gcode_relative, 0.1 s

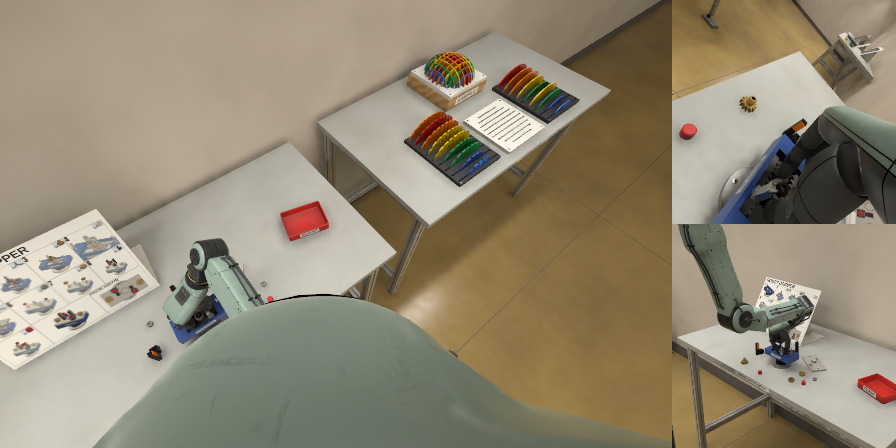R 418 341 75, 11 8 -99, -60 80 0, 16, tips 19 32 149, 21 80 150, 8 52 89, -14 49 80. Base. Camera 98 -10 988, 53 -8 -85, -15 -99 0

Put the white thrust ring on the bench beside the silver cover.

G91 G1 X0.0 Y0.0 Z0.0 A0.0 B0.0 C0.0 S10.1
M100 (thumb) 0.0 3.0 0.0
M100 (index) 0.0 -3.0 0.0
